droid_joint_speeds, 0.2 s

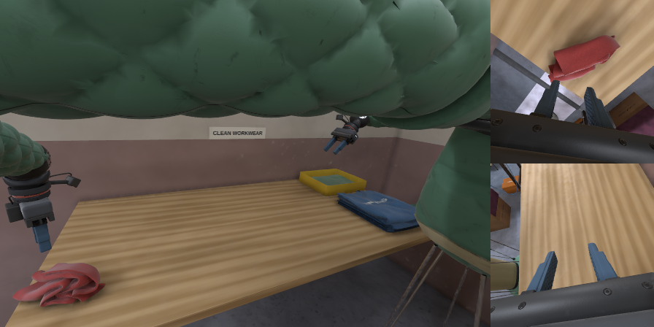R joints 82 60 -92 116 114 -49 -47, 680 -149 329, 0 70 -71, 100 0 0, 49. L joints 96 92 -118 85 92 -67 -71, 543 885 163, 0 0 -100, -89 -45 0, 40. Torso joints 833. Base. Camera -72 637 531, 87 -40 -28, -40 -91 7

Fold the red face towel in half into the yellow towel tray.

[0.00, 0.00, 0.00, 0.00, 0.00, 0.00, 0.00, 0.55, -0.07, -0.05, 0.02, -0.08, 0.05, 0.03, -0.74, 0.64, 0.000, 0.000, 0.000, 0.00]
